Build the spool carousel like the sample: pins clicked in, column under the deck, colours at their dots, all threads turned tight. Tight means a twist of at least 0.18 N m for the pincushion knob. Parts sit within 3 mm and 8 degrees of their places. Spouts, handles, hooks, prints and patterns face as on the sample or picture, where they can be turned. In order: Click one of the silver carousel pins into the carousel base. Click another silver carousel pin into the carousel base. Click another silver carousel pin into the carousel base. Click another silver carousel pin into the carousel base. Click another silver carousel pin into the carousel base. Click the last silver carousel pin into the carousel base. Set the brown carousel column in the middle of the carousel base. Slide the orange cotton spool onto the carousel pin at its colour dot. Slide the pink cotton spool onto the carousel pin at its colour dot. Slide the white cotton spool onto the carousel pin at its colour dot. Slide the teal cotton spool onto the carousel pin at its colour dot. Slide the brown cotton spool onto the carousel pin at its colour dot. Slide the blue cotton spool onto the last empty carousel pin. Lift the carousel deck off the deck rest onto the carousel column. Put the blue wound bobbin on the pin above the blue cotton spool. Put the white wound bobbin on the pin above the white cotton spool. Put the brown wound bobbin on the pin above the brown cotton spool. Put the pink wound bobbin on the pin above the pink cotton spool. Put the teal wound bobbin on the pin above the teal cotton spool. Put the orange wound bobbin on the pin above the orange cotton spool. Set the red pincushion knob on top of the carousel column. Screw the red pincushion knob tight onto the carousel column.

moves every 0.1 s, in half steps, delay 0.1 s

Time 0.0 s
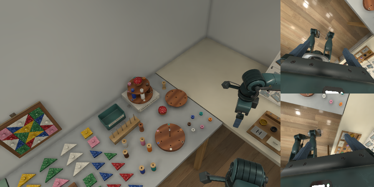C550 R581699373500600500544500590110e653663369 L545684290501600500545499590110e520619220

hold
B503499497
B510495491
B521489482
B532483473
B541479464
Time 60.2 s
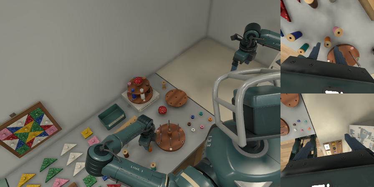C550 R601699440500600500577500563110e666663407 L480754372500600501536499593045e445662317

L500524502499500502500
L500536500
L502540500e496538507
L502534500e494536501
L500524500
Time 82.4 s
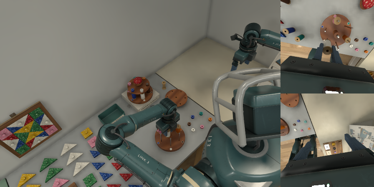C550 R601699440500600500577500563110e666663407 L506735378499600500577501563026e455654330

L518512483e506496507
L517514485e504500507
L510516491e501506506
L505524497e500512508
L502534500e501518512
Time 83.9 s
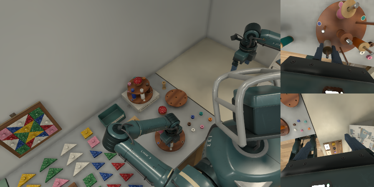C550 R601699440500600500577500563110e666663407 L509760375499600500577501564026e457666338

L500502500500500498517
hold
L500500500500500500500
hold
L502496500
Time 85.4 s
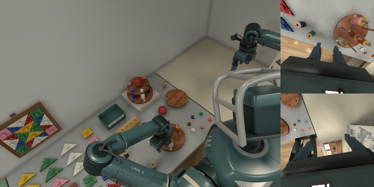C550 R601699440500600500577500563110e666663407 L496741359501600501567499574043e447654315

L446542435500484500500
L459558451500488500500e477568434
L476558471498492500500e479574458
L488544486
L497524497
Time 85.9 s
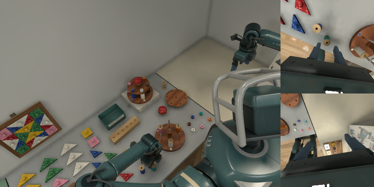C550 R601699440500600500577500563110e666663407 L485753346501600500558499581043e439667294

hold
hold
hold
L500512502
L500524502
L499536502
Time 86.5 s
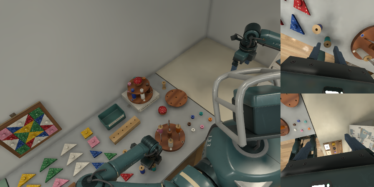C550 R602699440500600500577500563110e666663407 L485755346501600500558500581043e439669295

L498540500500502502500e498532509
L500534500e497532503
L500522500e498524499
L500510500e500514498
L500504500
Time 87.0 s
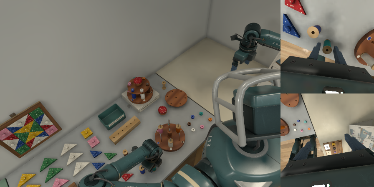C550 R601699440500600500577500563110e666663407 L484764346500600500559500581043e439676297

hold
L500500500500500500477
hold
hold
hold
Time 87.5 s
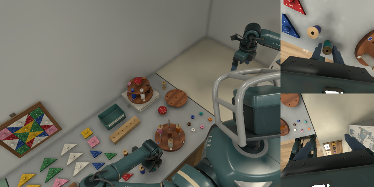C550 R601699440500600500577500563110e666663407 L484764346500600500559500581030e439677297

hold
hold
L500500500500500500495
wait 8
L500480500
L500456502
L501428504
L501410506500498500500
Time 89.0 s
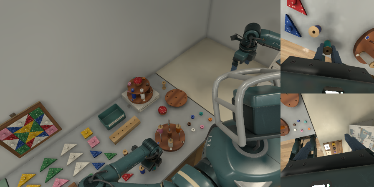C550 R601699440500600500577500563110e666663407 L484760346500600500559500581025e439675295

L506404517
L513406534e509448520
L521424559e511450551
L528442577e518460578
L533466591e521476592
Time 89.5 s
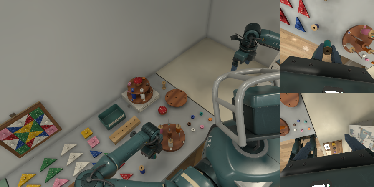C550 R602699440500600500577500563110e666663407 L487737354500600500559500581025e441662298

L535484596e527488596
L535496596e532496595
L535500598502500500500e537500590
L535502598e543506586
L536502600e548510585
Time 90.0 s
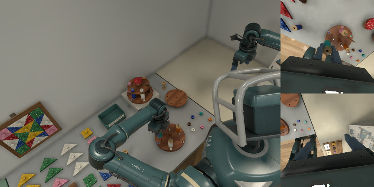C550 R601699440500600500577500563110e666663407 L496732378500600500558500581025e449659323

L535506596e551514580
L531512589e551516570
Re500494498 L523516566
L515518542
L505512519
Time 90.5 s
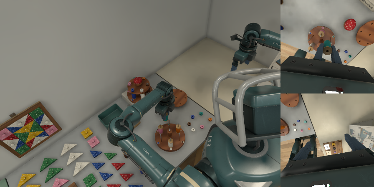C550 R602699441500600500577500563110e666663407 L505734402500600500558500581025e462663343

hold
hold
hold
L511506495
L521510493
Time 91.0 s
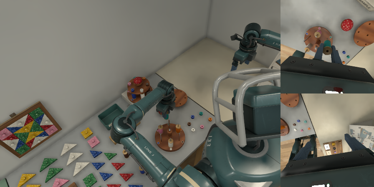C550 R601699440500600500577500563110e666663407 L506735404500600500558500581025e463664345

L519514493
L507516496
L501526498
L502538500
L502552501
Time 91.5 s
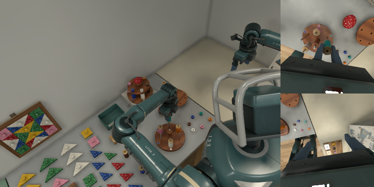C550 R601699440500600500577500563110e666663407 L509741403500600500558500581025e464666346

L500562500
L500566500
L500562500
L500548500
L500530500
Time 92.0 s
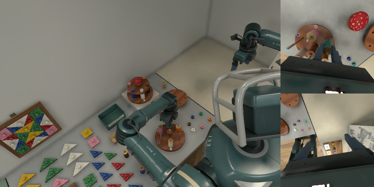C550 R601699440500600500577500563110e666663407 L509757403500600500558500581025e465675348

L500514500
L500504500
hold
hold
L500500500500500500518
hold
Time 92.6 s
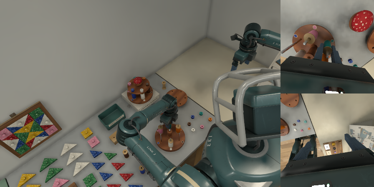C550 R601699440500600500577500563110e666663407 L509759403500600500558500581025e466677349

hold
hold
hold
hold
L500488500
L500466500
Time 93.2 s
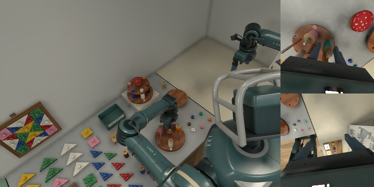C550 R601699440500600500577500563110e666663407 L509759403500600500558500581043e466677349

L498438499
L493416496
L470420481
L436450459
L410480445e440480425
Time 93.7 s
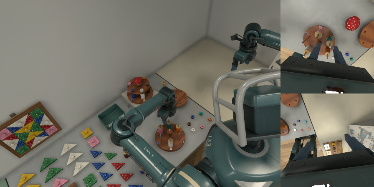C550 R602699440500600500577500563110e666663407 L505742400500600501558499581043e462668344

L402494440e442486418
L402498438e447492414
L404500440
L402500440
L404500438
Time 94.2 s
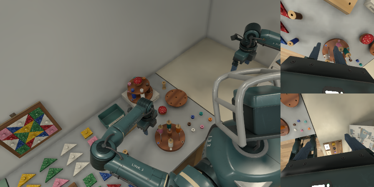C550 R601699440500600500577500563110e666663407 L480740385500600501558499581043e447665322

L404504438498500500500
L404510440
L410526445e485514434
L419550450e490518445
L443560463498500500500
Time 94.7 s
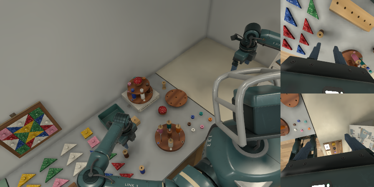C550 R601699440500600500577500563110e666663407 L457743371500600501558499581043e440668300

L470558479
L490538494
L498518499
hold
hold
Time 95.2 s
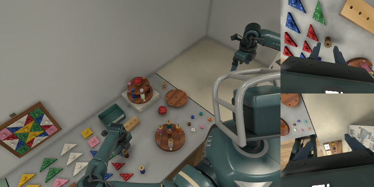C550 R601699440500600500577500563110e666663407 L448755366500600500558500581043e439673296

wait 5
L502512501
L501524504
L500536502
L500538502
L500534500
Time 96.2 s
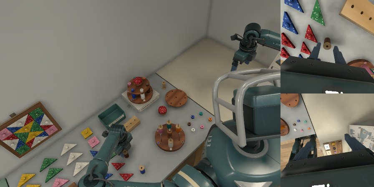C550 R601699440500600500577500563110e666663407 L449759366500600500558500581043e439675298

L500522500
L500512498
hold
hold
L500500500500500500478
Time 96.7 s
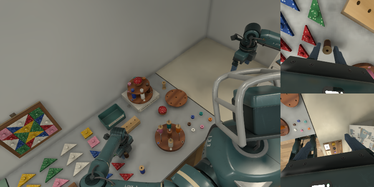C550 R601699440500600500577500563110e666663407 L449764366500600500558500581043e439677299

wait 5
L500500500500500500493
L500500500500500500504
hold
hold
hold
hold
L500476500
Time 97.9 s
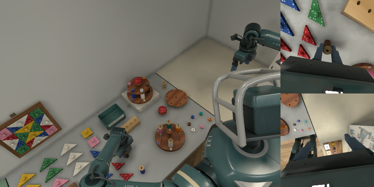C550 R601699440500600500577500563110e666663407 L449764366500600500558500581026e439677299

L500450502
L503418503
L509400504e503454487
L529396507e505452497
L551406514e506458507
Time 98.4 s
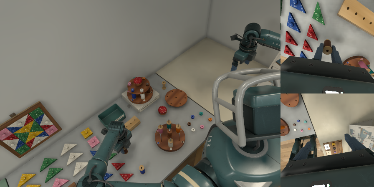C550 R601699440500600500577500563110e666663407 L449749366500600500558500581026e439670296

L575428520e509464527
L593452526e511468545
L606476529e515474560
L611492530
L613500529
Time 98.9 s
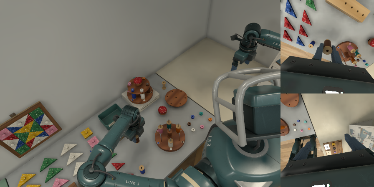C550 R602699440500600500577500563110e666663407 L470732372500600500559500581026e442661304

L611500530
L613500529
L613502529502500500500e542488582
L610504528e550488582
L604508527e553494579
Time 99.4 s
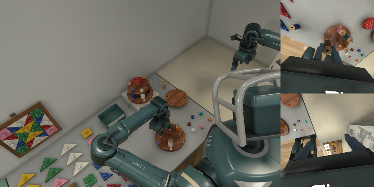C550 R601699440500600500577500563110e666663407 L500732379499600499558501581026e451658326

L580514521501500498500e544504561
L551518514
L522514507
hold
hold
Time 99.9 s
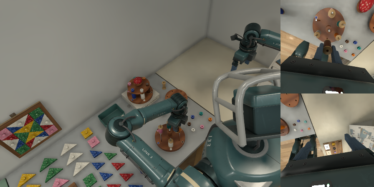C550 R601699440500600500577500563110e666663407 L518735383500600500558500581026e461659340

hold
hold
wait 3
L509506494
L519512487
L518514489
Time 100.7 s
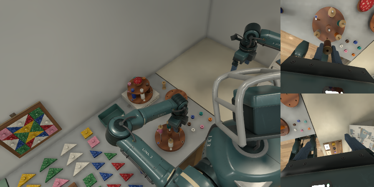C550 R601699440500600500577500563110e666663407 L519736382500600500558500581026e461659340

L509516496
L504524499
L502536500
L500552500
L500564500
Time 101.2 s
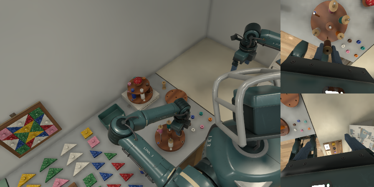C550 R602699440500600500577500563110e666663407 L521743381500600500558500581026e462662343

L502568500
L502564500
L500548500
L500530500
L500514498
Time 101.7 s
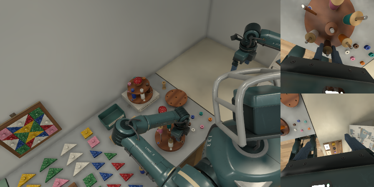C550 R601699440500600500577500563110e666663407 L521759382500600500558500581026e463671346

hold
hold
L500502500500500500517
hold
hold
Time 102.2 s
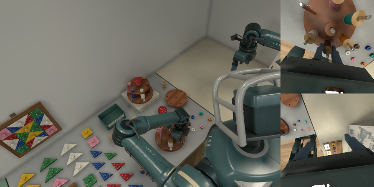C550 R602699440500600500577500563110e666663407 L521760381500600500558500581031e463672346

hold
hold
hold
L500488500
L500470500e504474499
L498444500e498460490
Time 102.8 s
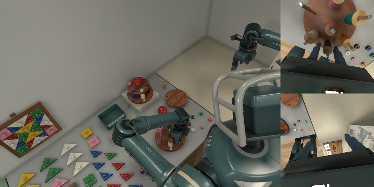C550 R601699440500600500577500563110e666663407 L521759381500600500558500581043e463672346

L498418500498500500500
L481420484498498500500
L451446461500494500500
L424474443500490500500
L414490437498486500500
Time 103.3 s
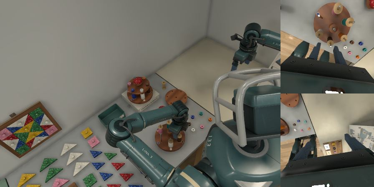C550 R602699441500600500577500563110e666663407 L517742378500600500557500582043e458661338

L416496437498486500500e447492404
L416500437500488500500e453494396
L415502435500488500500
L415502435498488500500
L416504437498488500500
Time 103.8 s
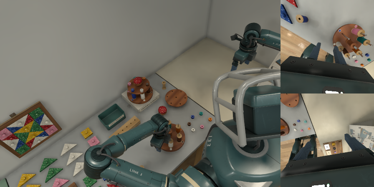C550 R602699440500600500577500563110e666663407 L494741361500600500547500588043e444660311

L418512436498488500500
L423530441499488502500e492524403
L434552451499490502500e495532425
L454558466e495544448
L477552481500498500500e498542476
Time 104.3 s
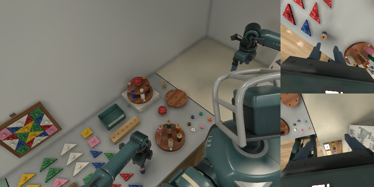C550 R601699440500600500577500563110e666663407 L475745347500600500538500593043e440666284

L492536494500498500500
L498516499
hold
hold
hold
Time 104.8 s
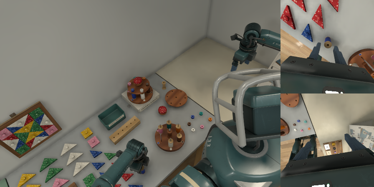C550 R601699440500600500577500563110e666664407 L470755343500600500536500593043e439672281

L501520504
L503542503500500502500
L502548501
L500538502
L500522500
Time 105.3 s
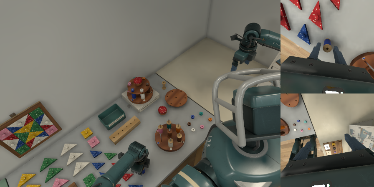C550 R601699440500600500577500563110e666664407 L470763344499600500536500593043e439675284

hold
L500500500
L500498500500500500478
hold
L500500500
hold
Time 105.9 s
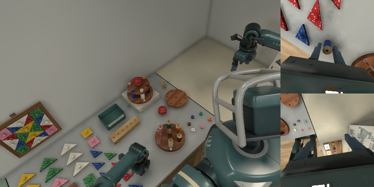C550 R601699440500600500577500563110e666664407 L470764344499600500536500593033e439676284

hold
hold
L500500500500500500493
L500500500500500500504
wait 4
L500478500
L500454502
L501424504
